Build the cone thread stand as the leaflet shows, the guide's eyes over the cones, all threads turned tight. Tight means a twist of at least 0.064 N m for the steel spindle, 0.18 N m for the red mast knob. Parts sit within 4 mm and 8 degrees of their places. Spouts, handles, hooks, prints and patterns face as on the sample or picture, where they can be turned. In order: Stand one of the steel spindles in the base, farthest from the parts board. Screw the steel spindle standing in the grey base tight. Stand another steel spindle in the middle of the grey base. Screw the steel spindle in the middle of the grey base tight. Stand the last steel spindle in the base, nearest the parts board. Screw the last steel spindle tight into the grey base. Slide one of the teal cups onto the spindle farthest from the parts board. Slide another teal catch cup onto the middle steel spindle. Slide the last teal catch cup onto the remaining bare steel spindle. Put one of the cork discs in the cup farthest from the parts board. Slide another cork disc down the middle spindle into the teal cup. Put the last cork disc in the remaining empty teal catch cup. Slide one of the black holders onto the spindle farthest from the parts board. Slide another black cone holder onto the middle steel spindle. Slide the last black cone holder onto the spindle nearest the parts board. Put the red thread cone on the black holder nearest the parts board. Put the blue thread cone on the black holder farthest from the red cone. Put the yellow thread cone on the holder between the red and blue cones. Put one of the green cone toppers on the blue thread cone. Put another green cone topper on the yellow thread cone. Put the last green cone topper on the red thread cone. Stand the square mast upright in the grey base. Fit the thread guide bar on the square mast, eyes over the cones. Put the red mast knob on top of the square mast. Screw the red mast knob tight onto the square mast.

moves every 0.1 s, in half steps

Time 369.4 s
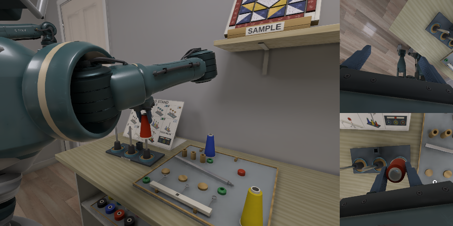C513 R470557439513593534594500465040e522494374 L353501462500600500598500480110e313466403

R499580502
R499584502
R498584499
R500576500
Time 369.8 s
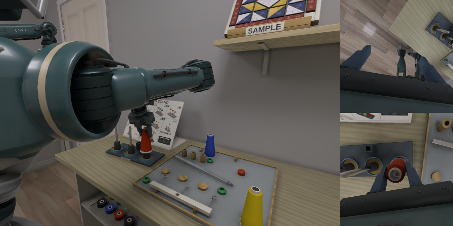C513 R470575439513593534594499465040e521501377 L353501462500600500598500480110e313466403

R500564500
R500540500
R500516500500500500515
R500504500
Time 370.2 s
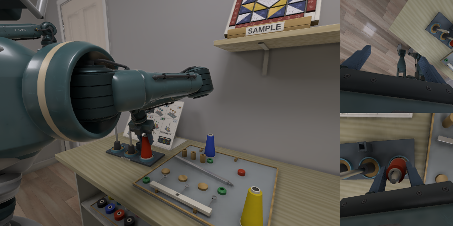C513 R470582439513593534594499465048e520506378 L353501462500600500598500480110e313466403

hold
R500500500
hold
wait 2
R500484500
